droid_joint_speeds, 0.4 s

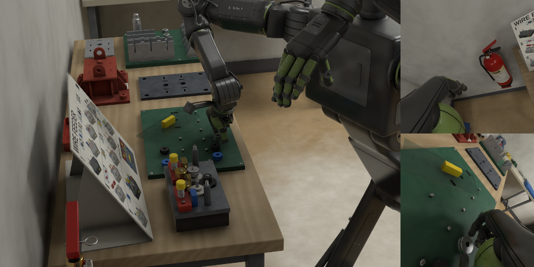R joints 98 61 -133 135 -105 99 0, 235 -340 877, -14 4 -99, -26 -97 0, 20, tips 17 23 107, 17 71 108, 7 44 74, -10 40 66, -21 39 59. L joints 128 54 -80 113 95 -100 60, 403 210 1278, 0 0 -100, -100 0 0, 96, tips 15 12 123, 21 -106 124, 4 -106 125, -13 -107 122, -28 -104 102. Torso joints 447. Base. Camera 1109 1028 1766, -45 -76 -47, -85 53 -4

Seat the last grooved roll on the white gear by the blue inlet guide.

[-0.07, 0.01, 0.04, -0.02, -0.03, 0.01, 0.00, 0.84, 0.001, 0.012, -0.002, 0.000, -0.013, 0.000, 0.000, 0.000, 0.000, 0.000, 0.000, 0.000, 0.000, 0.000, 0.000, 0.00, 0.00, 0.00, 0.01, 0.00, 0.00, 0.00, 0.00, 0.000, 0.000, 0.000, 0.000, 0.000, 0.000, 0.000, 0.000, 0.000, 0.000, 0.000, 0.000, 0.000, 0.000, 0.000, 0.002, 0.000, 0.000, 0.000]
